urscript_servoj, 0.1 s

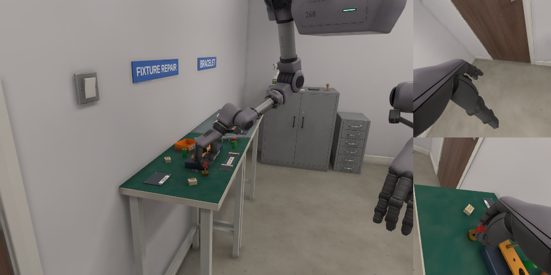R joints -26 2 96 -18 -31 29, 316 -308 54, 6 -1 -100, 96 -26 6, 8, tips 15 34 124, 21 57 125, 5 56 125, -12 43 56, -28 40 51. L joints -20 22 121 13 -63 12, 381 348 206, 0 0 -100, -100 0 0, 96, tips 15 12 123, 26 -105 124, 5 -106 125, -16 -106 122, -40 -102 103. Torso joints 680. Base. Camera 924 469 476, -59 -75 -30, -79 62 1
servoj([-0.4614, 0.0296, 1.6676, -0.3084, -0.5406, 0.4984]) # right
rq_move(235) # right
set_thumb([0.015, 0.034, 0.124]) # right
set_index([0.021, 0.057, 0.125]) # right
set_middle([0.005, 0.056, 0.125]) # right
set_ring([-0.012, 0.043, 0.056]) # right
set_little([-0.028, 0.040, 0.051]) # right
servoj([-0.3449, 0.3816, 2.1109, 0.2313, -1.0980, 0.2166]) # left
rq_move(0) # left
set_thumb([0.015, 0.012, 0.123]) # left
set_index([0.026, -0.105, 0.124]) # left
set_middle([0.005, -0.106, 0.125]) # left
set_ring([-0.016, -0.106, 0.122]) # left
set_little([-0.040, -0.102, 0.103]) # left
set_torso([0.680])
set_base([0.000, 0.000, 0.0000])

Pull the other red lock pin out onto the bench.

servoj([-0.4531, 0.0281, 1.6419, -0.3383, -0.5236, 0.5179]) # right
rq_move(255) # right
set_thumb([0.016, 0.051, 0.117]) # right
set_index([0.020, 0.048, 0.121]) # right
set_middle([0.005, 0.046, 0.121]) # right
set_ring([-0.012, 0.042, 0.056]) # right
set_little([-0.027, 0.040, 0.051]) # right
